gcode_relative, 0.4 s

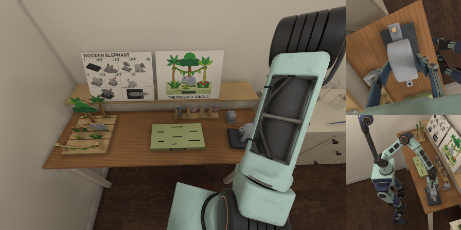R 485 -196 133, 0 0 -100, -99 -14 0, 74. Base. Camera -6 153 747, 61 15 -78, 24 -97 0

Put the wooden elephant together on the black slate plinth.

G91 G1 X0.1 Y0.8 Z33.1
